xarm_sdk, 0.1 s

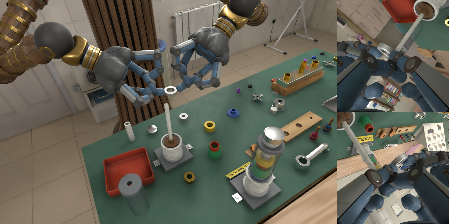R 679 3 262, 22 77 -60, 15 58 80, 16, tips 0 -2 179, -18 1 148, 0 34 132, -34 0 132. L 678 68 259, 22 -77 -60, -16 58 -80, 19, tips 0 4 181, -18 0 149, 0 -34 132, -34 0 132. Base. Camera 1146 -83 601, -73 16 -67, 30 95 -10
right.set_servo_cartesian([679.4, 2.9, 261.9, 126.9, 0.5, 164.6])
right.set_gripper_position(69)
right.move_thumb(0.0, -1.6, 179.4)
right.move_index(-18.1, 0.6, 148.3)
right.move_middle(-0.1, 33.8, 132.2)
right.move_ring(-34.3, 0.3, 132.5)
left.set_servo_cartesian([678.1, 67.7, 258.8, -126.9, 0.2, -164.5])
left.set_gripper_position(81)
left.move_thumb(0.0, 4.1, 180.6)
left.move_index(-17.5, -0.1, 148.7)
left.move_middle(-0.1, -34.1, 131.9)
left.move_ring(-34.3, -0.3, 132.3)
base.move(0.0, 0.0, 0.0)

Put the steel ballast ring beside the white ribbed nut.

right.set_servo_cartesian([649.1, 23.4, 234.7, 126.6, 0.3, 164.9])
right.set_gripper_position(63)
right.move_thumb(0.0, -0.2, 178.6)
right.move_index(-17.4, 0.4, 148.6)
right.move_middle(-0.2, 33.8, 132.6)
right.move_ring(-34.2, 0.4, 132.9)
left.set_servo_cartesian([648.5, 83.2, 232.2, -126.6, -0.1, -164.9])
left.set_gripper_position(64)
left.move_thumb(0.0, 0.2, 178.5)
left.move_index(-17.7, 0.0, 148.5)
left.move_middle(0.0, -33.7, 132.5)
left.move_ring(-34.2, -0.3, 132.3)
